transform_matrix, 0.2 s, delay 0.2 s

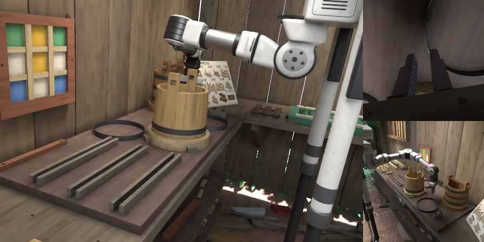R 650 -392 124, 5 3 -100, -92 -39 -6, 19. Base. Camera 277 889 430, 28 -92 -29, -94 -32 10
matrix: 0.392 -0.919 0.049 0.650 -0.920 -0.391 0.031 -0.392 -0.010 -0.057 -0.998 0.124; gripper: 0.019
base: 0.000 0.000 0.000

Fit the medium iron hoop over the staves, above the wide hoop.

matrix: 0.384 -0.921 0.061 0.649 -0.923 -0.383 0.027 -0.393 -0.001 -0.066 -0.998 0.110
